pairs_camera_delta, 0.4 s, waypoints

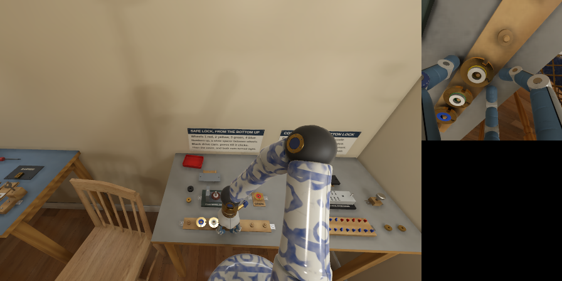R 73 389 757, 1 77 64, 8 64 -77, 49, tips 0 -58 147, 17 10 146, -17 10 147. Base. Camera 805, 0 -77 -64

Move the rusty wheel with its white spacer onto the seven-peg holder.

position x=-1 y=-41 z=-28 grip=+1 thumb thumb_x=+0 thumb_y=+0 thumb_z=+0 index index_x=+1 index_y=+0 index_z=+0 middle middle_x=-1 middle_y=+0 middle_z=+0 | base forward=+0 left=+0 turn_left=+0.0
